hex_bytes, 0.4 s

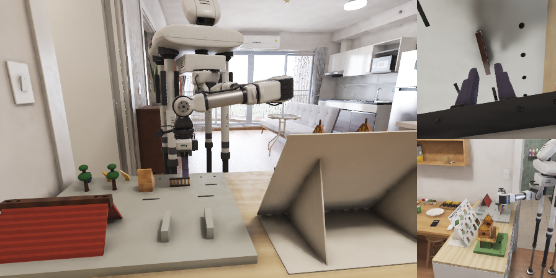R -82 270 666, 0 100 1, -10 -1 100, 26. Base. Camera 344, 0 23 97, 100 1 0

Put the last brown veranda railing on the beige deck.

7F98048768197F6819C37800800800
